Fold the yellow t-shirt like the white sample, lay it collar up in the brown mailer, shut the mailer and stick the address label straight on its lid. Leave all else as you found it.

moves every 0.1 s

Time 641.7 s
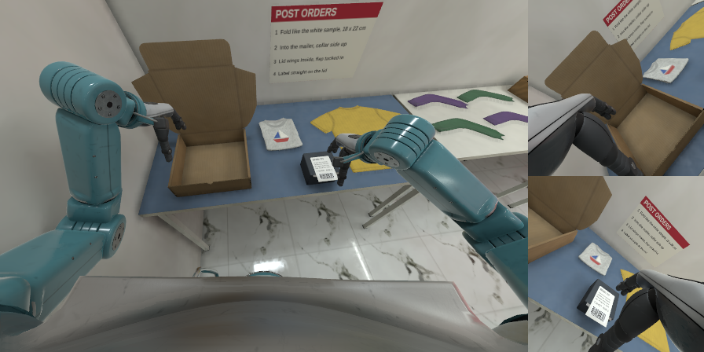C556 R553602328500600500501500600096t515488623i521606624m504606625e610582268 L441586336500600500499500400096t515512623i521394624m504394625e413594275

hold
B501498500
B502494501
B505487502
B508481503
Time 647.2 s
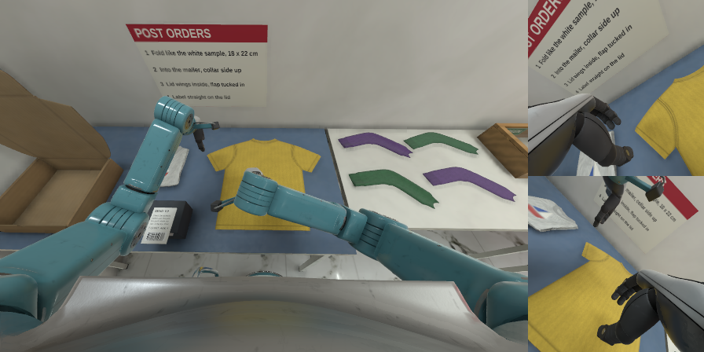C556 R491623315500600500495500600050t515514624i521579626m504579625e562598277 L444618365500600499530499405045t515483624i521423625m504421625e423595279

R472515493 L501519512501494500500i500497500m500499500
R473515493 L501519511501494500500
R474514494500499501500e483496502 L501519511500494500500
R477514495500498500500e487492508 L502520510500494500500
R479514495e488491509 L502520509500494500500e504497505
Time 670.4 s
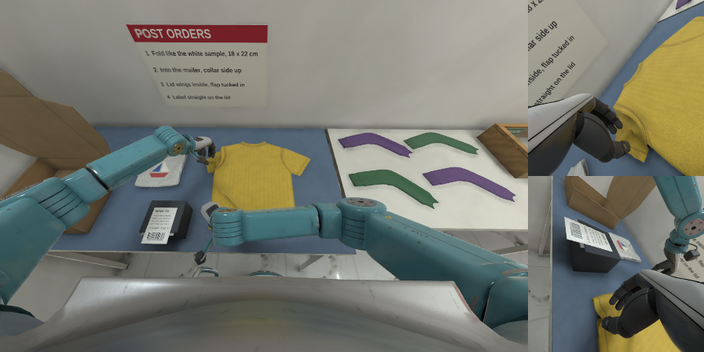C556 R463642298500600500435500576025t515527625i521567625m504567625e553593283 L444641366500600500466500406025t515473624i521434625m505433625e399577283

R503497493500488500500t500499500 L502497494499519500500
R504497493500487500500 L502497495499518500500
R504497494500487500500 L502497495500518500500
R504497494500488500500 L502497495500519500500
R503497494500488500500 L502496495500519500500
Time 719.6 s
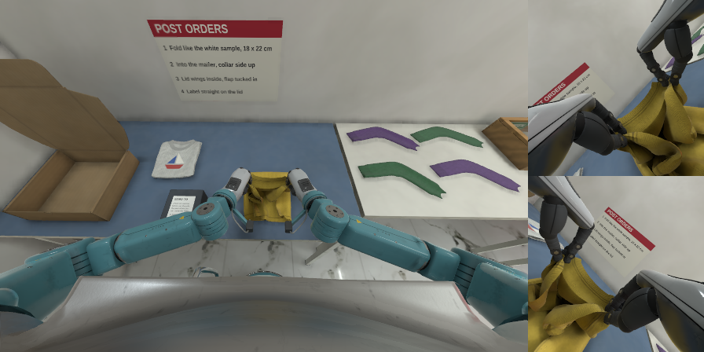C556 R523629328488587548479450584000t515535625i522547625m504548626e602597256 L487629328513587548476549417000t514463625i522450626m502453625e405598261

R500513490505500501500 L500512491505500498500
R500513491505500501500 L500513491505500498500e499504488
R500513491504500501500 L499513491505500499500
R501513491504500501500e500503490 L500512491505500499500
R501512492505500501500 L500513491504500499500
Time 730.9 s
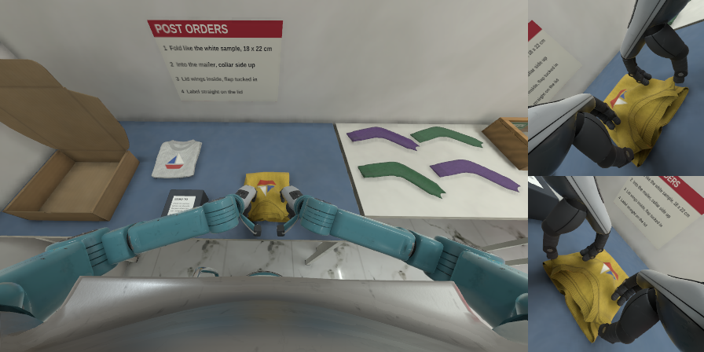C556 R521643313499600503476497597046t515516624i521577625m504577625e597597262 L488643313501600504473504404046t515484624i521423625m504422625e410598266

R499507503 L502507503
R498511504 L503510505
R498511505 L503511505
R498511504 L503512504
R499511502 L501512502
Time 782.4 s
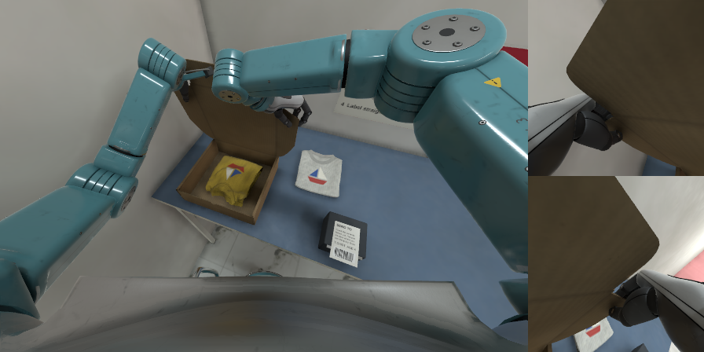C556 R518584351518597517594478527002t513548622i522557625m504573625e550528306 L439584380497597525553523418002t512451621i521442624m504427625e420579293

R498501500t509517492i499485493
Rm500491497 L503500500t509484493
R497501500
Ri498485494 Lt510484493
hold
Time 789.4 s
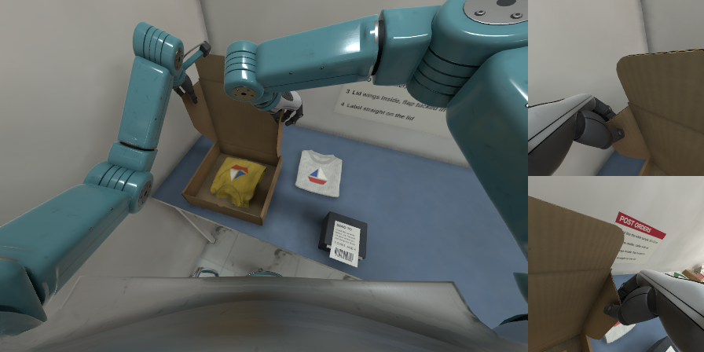C556 R512583352492596527594497535003t522546623i521560625m504567623e558522306 L446583376523595521574497433000t517450622i522439624m504434623e428579295

Rt488516492 L508500496499498498500
L508500497500499498500e499498501
L508500498500500498500e496497501
L507499498499501498500e496496501
L508499497e497497501
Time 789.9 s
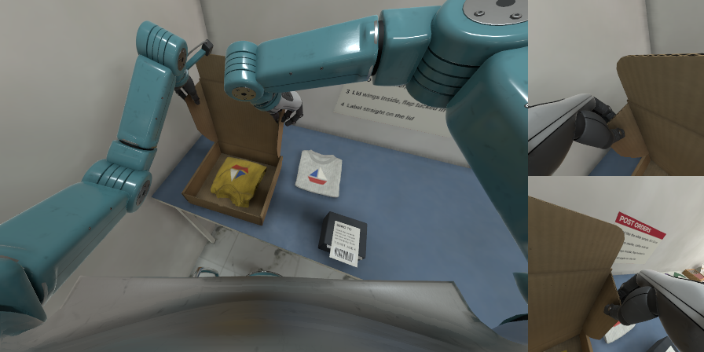C556 R512583352492596527594497535003t522546623i521560625m504567623e558522306 L448583375524595521576495435000t518451622i522438625m504436623e428578295

L508500497499501498500
L508500498499501497500t500490496m500499500
L508500498
L508500498500502498500
Rt487516491i499482492 Lt499488495
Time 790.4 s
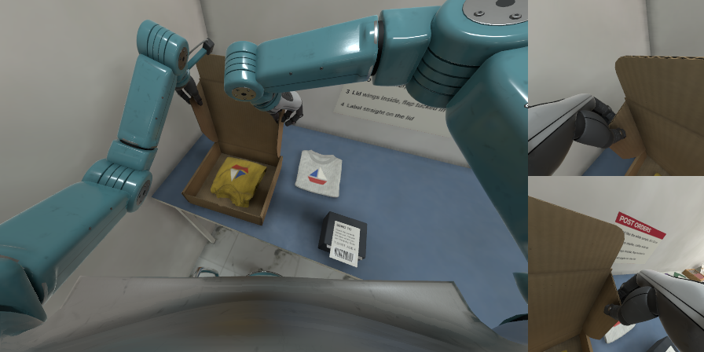C556 R512583352492596527594497535003t522546623i521560625m504567623e558522306 L450583374527594520577492436000t519452623i522438625m504435623e428578296

Lt498488494i498520492
Lm500501500
Rt489515492i501480492
hold
R498500500t495507497i501489497 L503500500500501499500t499494498i500510497
R499500500t501500500i500499500 L501500500t501500500i501500500m500499500
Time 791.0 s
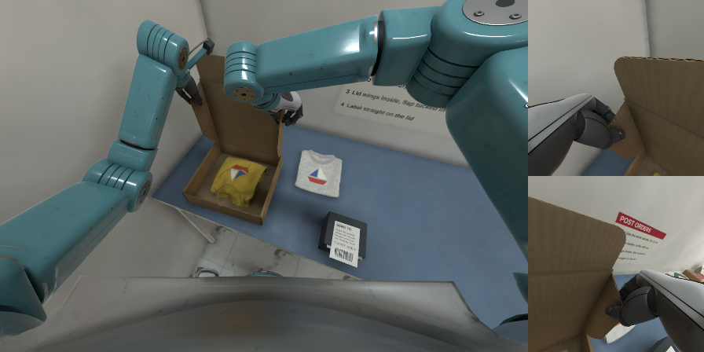C556 R512583352492596527593497535002t520547622i518561625m504567623e558522306 L450583374527594520577491436000t518452623i521438625m504436623e428578296

R500500500t500499500i500501500m500501500 L500500501t500501500i500499500m500498500
R501500500t499498500i500501500m500502500 L499500501t500502500i500499500m500497500
R502500500t498498500i500501499m500503500 L499500501t500503500i500500499m500497500
R502501500t499497500i500502499m500504500 L499500501t500504500i500500499m500497500
R502501500t498485501i501508500m500510501 L498501502t499515501i500493499m500491501
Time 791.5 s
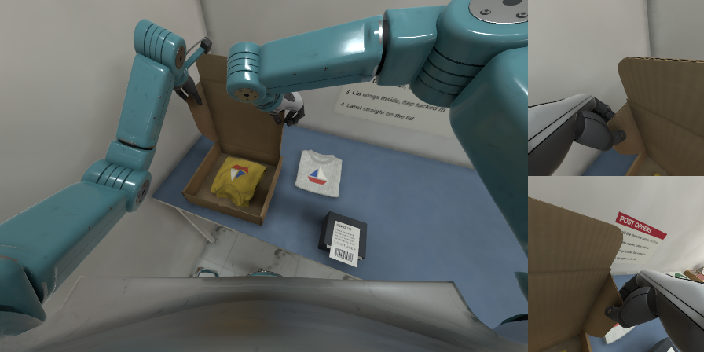C556 R513583352492596528593498536008t520544623i518565625m504570623e559522306 L449583374528594520576491436007t518455623i521432625m504432623e427578296

R503500499t497476502i501515500m500515502 L498500502t498524502i500486500m500484502
R503500499t497472501i502522499m500519502 L498500501t498528502i500478500m500479502
R503500499t497477500i503523498m500517501 L498500501t498526501i500478500m500474501
R502500499500499499500i504513499m500509500 L498499501500502502500t499520500i500486500m500473498
R502500498501497496500t499492500i502499501m500502500 L499497501502504505500t499513499i500496500m500489499
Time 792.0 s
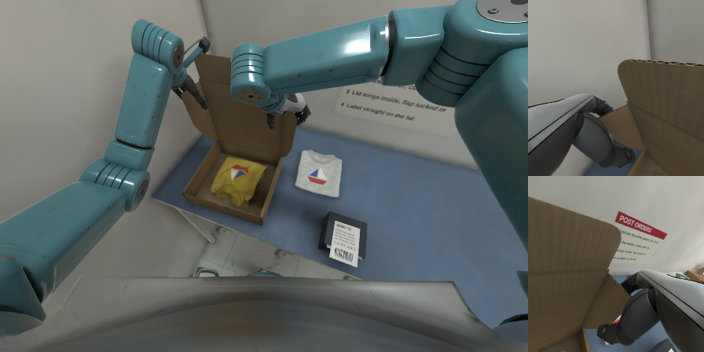C556 R514584351492596528593497537065t516513624i521592624m504592625e561522306 L448583375527594520575492435070t515489625i521406625m504400625e427578296

R502499497501495494500i500492501m500498500 L499494501503506508500i500503501m500502500
R502499497500494494500i499493501m500496500 L500490500503507509500i500505500m500510501
R502500497500494494500m500496500 L500486500503507508500t500501500m500509501
R502500496500494494500m500495500 L500484501503507508500i500502500m500506500
R501499496501494494500m500496500 L500482501503507508500m500505500
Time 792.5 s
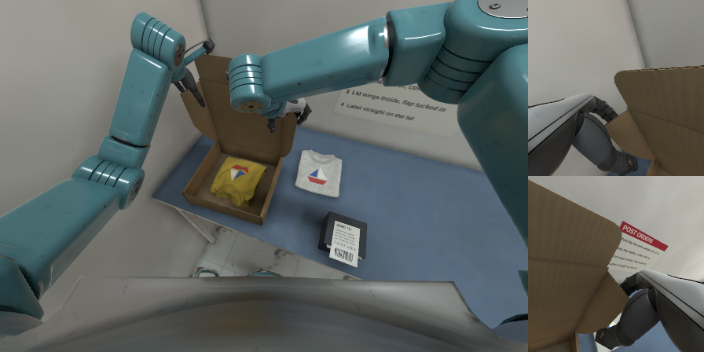C556 R516583350499596528588487546063t515509624i521585625m504588625e560521306 L447577375516596522567506426072t515496624i521411625m504406625e424576296

R501499496501493495500m500497500 L500481500503507508500m500505500
R501500496500494495500m500498500 L500481500503507508500
R502500496500494494500 L501482501503507508500m500502500
R502500497500494494500 L501484501503507509500
R502499497500494494500 L499486501503507509500
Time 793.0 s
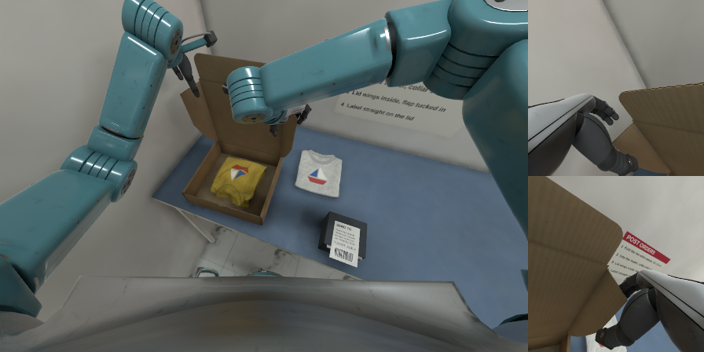C556 R517583348506596529580478556061t515509624i521585625m504585625e560519306 L447568376504596526555520419070t515496624i521411626m504411625e422571298

R503499498500494495500 L499489501503508507500
R503500498500493498500e506493498 L499490501503510504500
R504500498500492500500 L498492502503512503500e486497497
R505500498500492500500 L498492503503512503500
R505499499500492500500 L498492504503512503500
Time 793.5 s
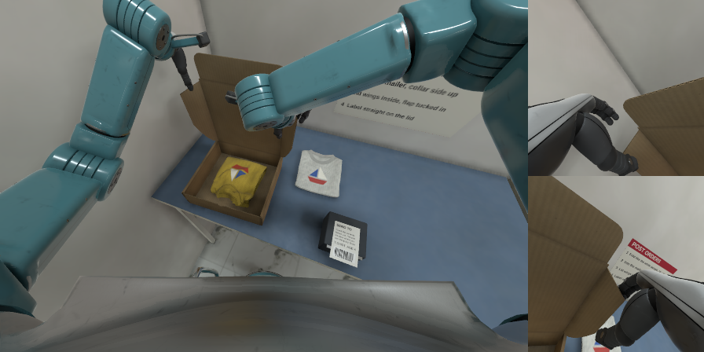C556 R519583346506595530571475566061t515509624i521585625m504585625e564516305 L446562377500595531537529412070t515496624i521411626m504411625e417569297

R504500499500492500500 L498493504503512502500
R504500499500492500500 L497493505503512502500
R505499499500492500500 L498494505502512503500
R506499499500492500500 L497494506502512503500
R506500500500492500500 L497494507503512502500
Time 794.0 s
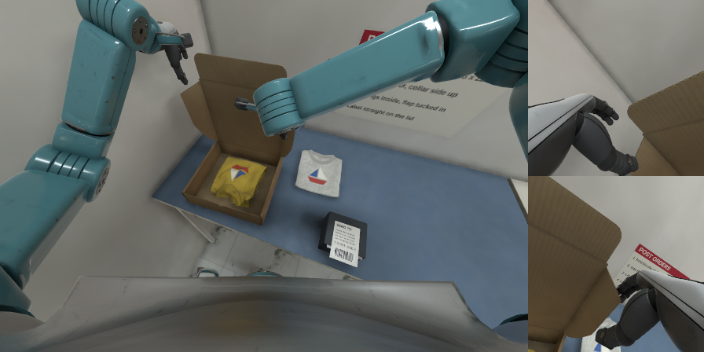C556 R521582346501595531561475576061t515509624i521585625m504585625e571514304 L445559380503594535515534407070t515496624i521411626m504411625e412568296

R505500500500492500500 L497495507503512502500
R505500499500492500500 L497496508503512503500
R506500500500492500500 L497496508503513503500
R506500500500492500500 L497496508503513503500
R506500500500492500500 L497497508503512502500
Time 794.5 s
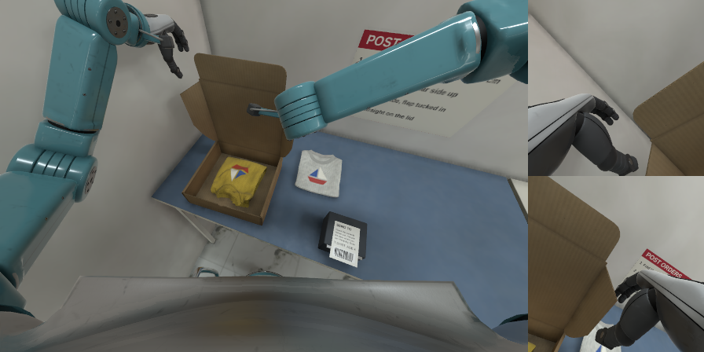C556 R524582346497595531549475584061t515509624i521585625m504585625e579513302 L444556384507592539492539408070t515496624i521411626m504411625e408567295

R507499501500493500500 L497498509503512502500
R506500501500494500500 L497499507502509502500
L498499504
R500500500
hold
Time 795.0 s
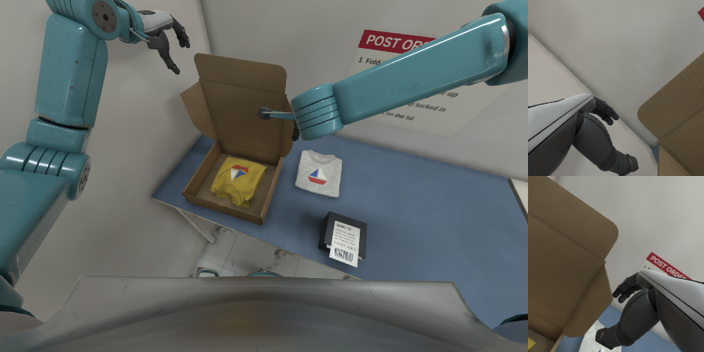C556 R526582346494595530541475587061t515509624i521585625m504585625e584513300 L443556387509591541480541411070t515496624i521411626m504411625e406565295

L500501500500500500500
L502501499t500497500i500502500m500503500
L509500497500501500500t500491500i500508500m500508500
L516500494t500487500i500511500m500512500
L520500493500501500500t500488500i500511500m500512500
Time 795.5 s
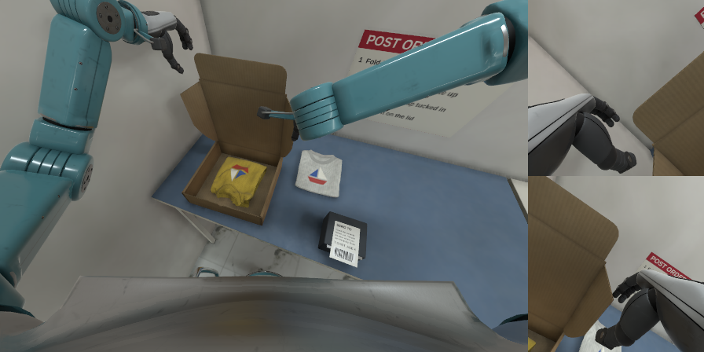C556 R526582346494595530542475587061t515509624i521585625m504585625e584513300 L446556386509591541479542412056t515488624i521417626m504418625e407566295

L521500493500502500500t500489500i500512500m500512500
L522500493t500491500i500505500m500505500
L521499493500501500500t500498500i500506500m500505500
L521499493500501500500t500498500i500504500m500503500
L521499493500502500500m500502500
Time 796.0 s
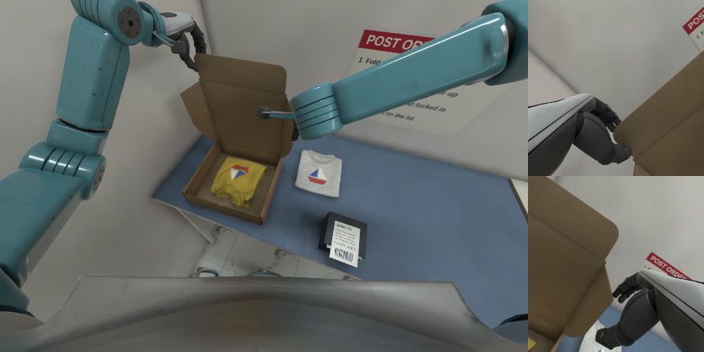C556 R526582346494595530542475587061t515509624i521585625m504585625e583513300 L457556382510591540477542412034t515478624i521429626m504429625e412567296

L520500493t501490498i500507498m500504499
L520500492500501500500t500499500i500502500m500501500
L520500492500501500500t501493499i500505499m500503499
L521499493500502500500t500503501i500497501m500499501
L521499493m500499500
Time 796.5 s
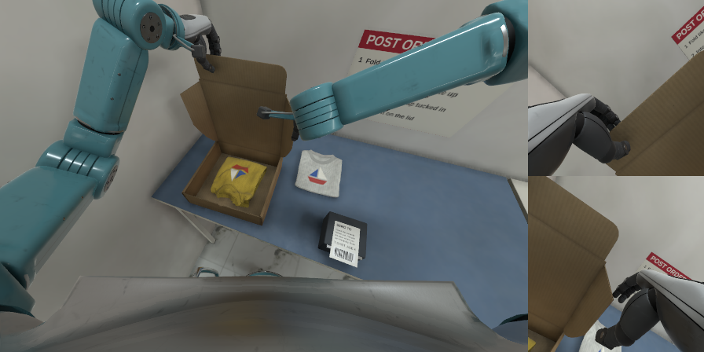C556 R526582346494595530542475587061t515509624i521585625m504585625e583513300 L468555378511591540475542413024t516472624i521434625m504432625e416568298

L521499493500501500500
L521499493
L520500493500501500500
L521500493500502499500
L519500493
